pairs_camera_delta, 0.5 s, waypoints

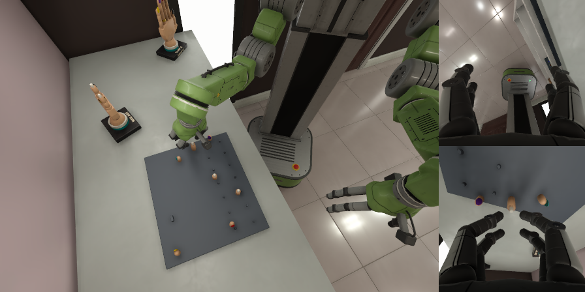R -102 -32 662, -18 27 95, -77 57 -30, 26, tips 18 -21 147, 18 21 146, -18 22 147, -18 -22 147. L 366 164 518, 1 48 88, -97 -20 13, 126, tips 18 74 147, 18 -74 147, -18 -74 147, -18 74 147. Base. Camera 638, -1 -48 -87

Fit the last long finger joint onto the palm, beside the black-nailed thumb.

R: position x=+0 y=+16 z=+30 rotation rx=-0.1 ry=-0.1 rz=+0.0 grip=+1 thumb thumb_x=+0 thumb_y=+0 thumb_z=+0 index index_x=+0 index_y=+1 index_z=+0 middle middle_x=+0 middle_y=+0 middle_z=+0 ring ring_x=+0 ring_y=+0 ring_z=+0 | L: position x=-1 y=+0 z=+1 | base forward=+0 left=+0 turn_left=+0.0
